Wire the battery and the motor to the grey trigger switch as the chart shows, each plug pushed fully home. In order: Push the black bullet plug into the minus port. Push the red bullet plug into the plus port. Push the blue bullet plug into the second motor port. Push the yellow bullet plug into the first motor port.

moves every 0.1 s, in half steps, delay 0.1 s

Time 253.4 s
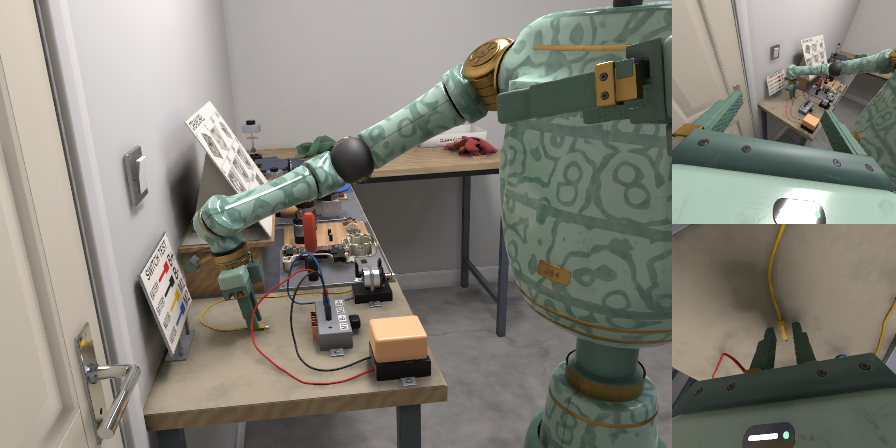C518 R453628499521598500502500600024e505556529 L538512361436521574577514562110e633540332

R500508500500502500500
hold
hold
hold
R500500500500500500476
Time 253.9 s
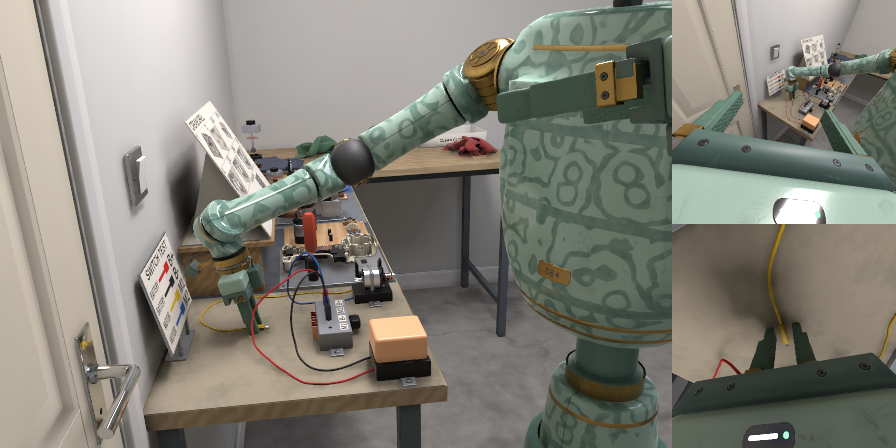C518 R453630499521598500503500600024e505557528 L538512361436521574577514562110e633540332

hold
hold
hold
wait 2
R500486500499498508500
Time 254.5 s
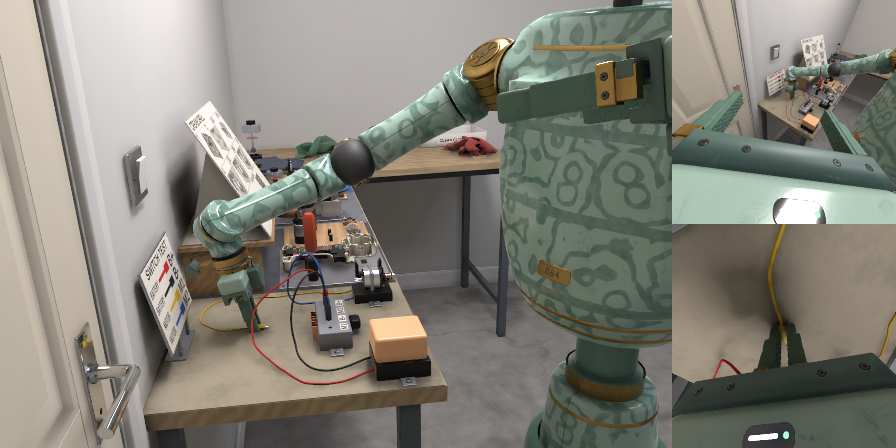C518 R453630499521598500503500600010e505557528 L538512361436521574577514562110e633540332

R500470500496496517500
R502448502494494527500
R506432501492494531500
R512420498493494535500
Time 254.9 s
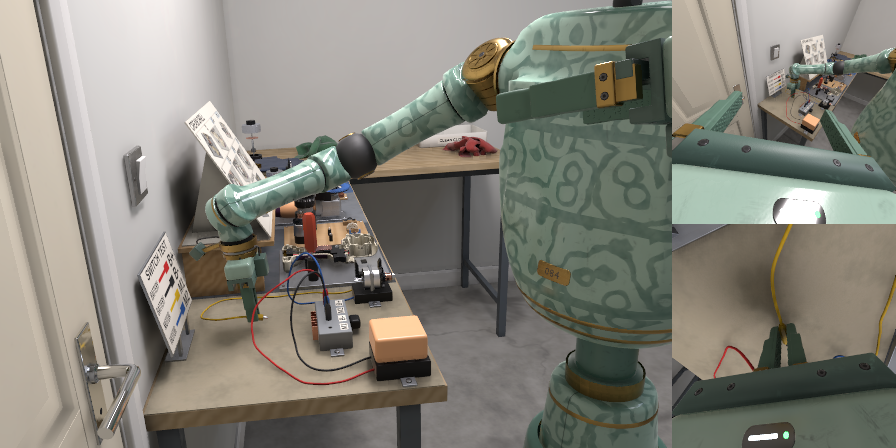C518 R453622499506600498499502600010e508556538 L538512361436521574577514562110e633540332

R515414494493492535500
R523414491493492535500
R529418488493492535500
R536422485493494537500
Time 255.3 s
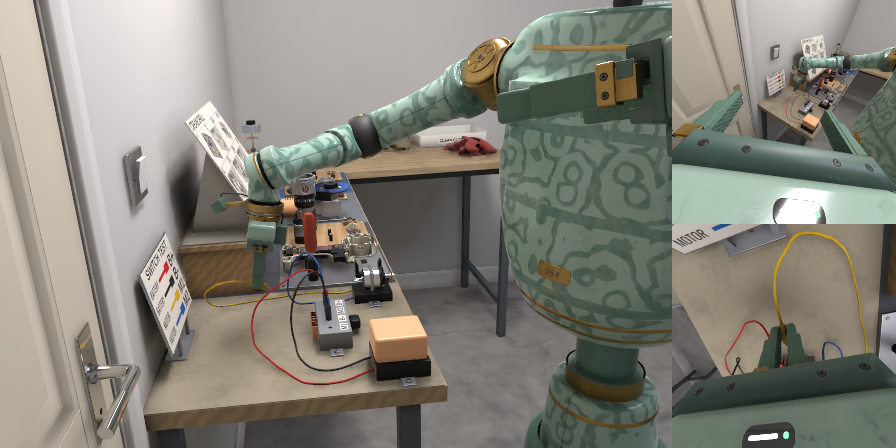C518 R457604497480598493493506600010e513549555 L538512361436521574577514562110e633540332

R546428480493492537500
R555440474493492535500
R565450471493492535500
R571470470493492537500
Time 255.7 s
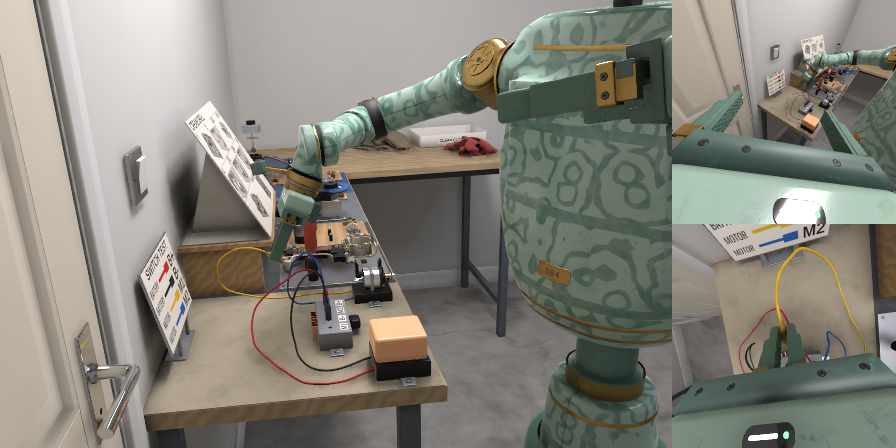C518 R467590492455588487486508599010e518542566 L538512361436521574577514562110e633540332

R576488467493492537500
R574510468493494535500
R570528468491494538500
R553550473491494538500
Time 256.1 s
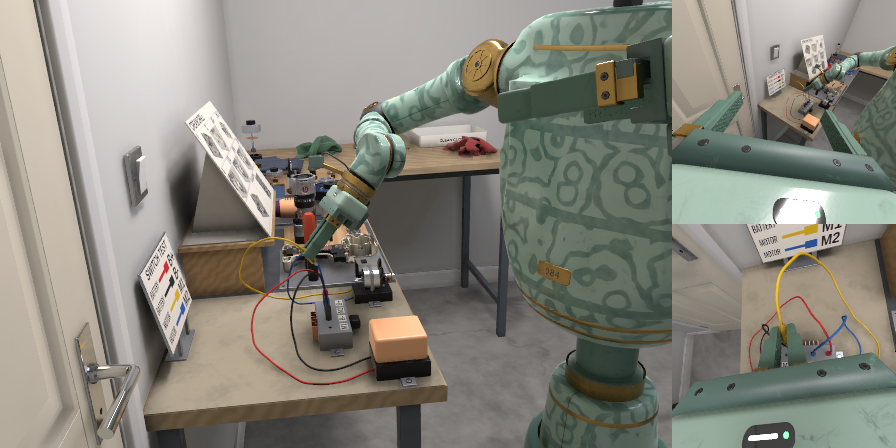C518 R482590485434572480478507597010e522544569 L538512361436521574577514562110e633540332

R536564479493494537500
R518572483493494539500
R507568489493492539500
R499554496493492537500
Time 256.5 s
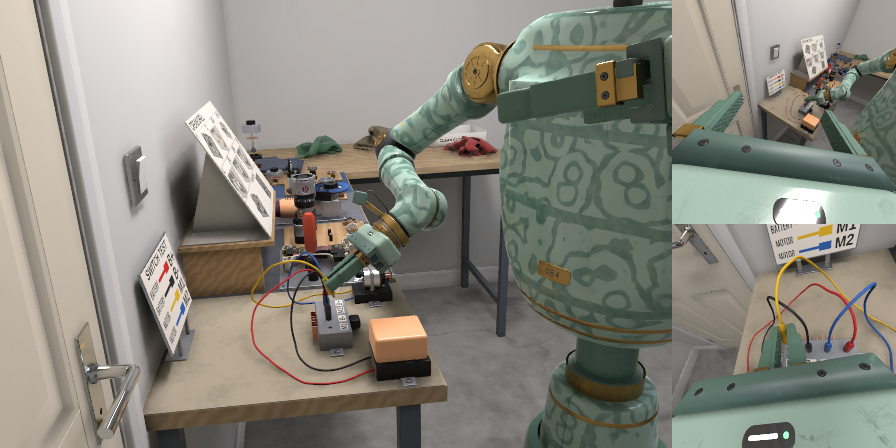C518 R489605481416547472471504596010e532561566 L538512361436521574577514562110e633540332

R498540500493492537500
R500526500495494535500
R500516500496494529500
R500508500496496519500
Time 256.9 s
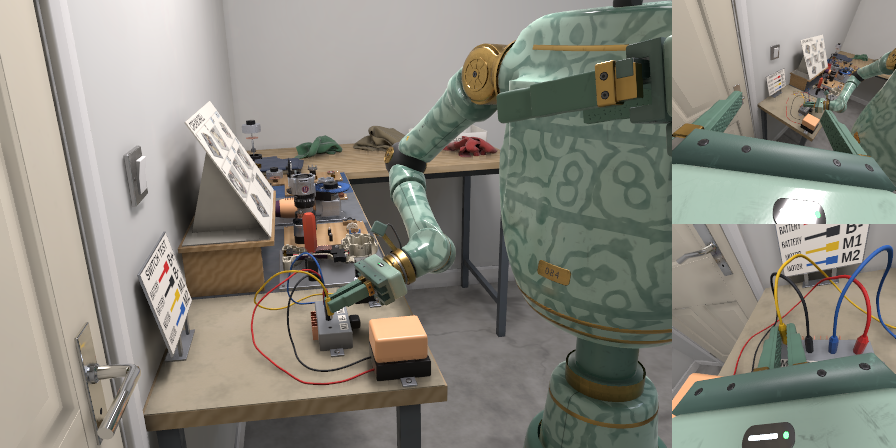C518 R489611481410527467466501594010e536565564 L538512361436521574577514562110e633540332

R500504500497498508500
hold
hold
hold
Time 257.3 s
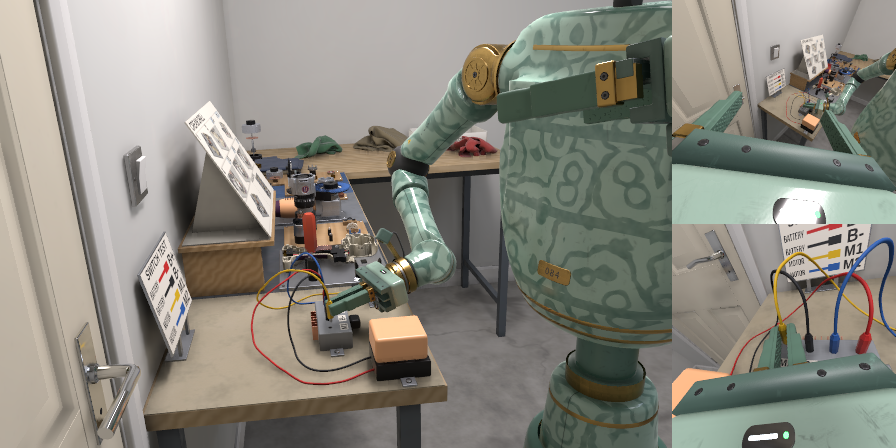C518 R489612481409521465464500593010e537567563 L538512361436521574577514562110e633540332

R498498500
hold
R498498500
R498498500
hold
